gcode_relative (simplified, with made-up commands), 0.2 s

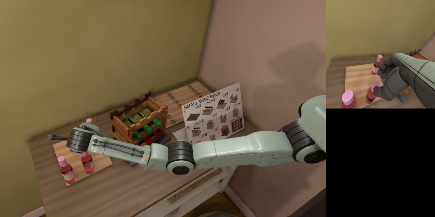R 444 720 227, 13 28 -95, 91 -42 0, 38, tips 19 28 148, 30 85 150, 8 85 150, -14 48 79. Base. Camera -182 585 1012, 68 -24 -70, -28 -96 6

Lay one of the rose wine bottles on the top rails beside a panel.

G91 G1 X0.0 Y0.0 Z0.0 A0.0 B0.0 C0.0 S38.0
